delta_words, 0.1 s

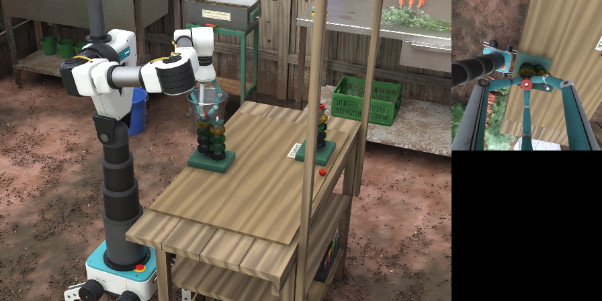R -80 1079 2095, 0 100 0, 78 1 -62, 20, tips 0 -17 199, 15 7 198, -14 8 198. Base. Camera 1290, 0 51 86, 100 0 0

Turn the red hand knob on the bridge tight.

R right 0 tipaway 0 close 15t501511497i482495494m511488495 B500500500
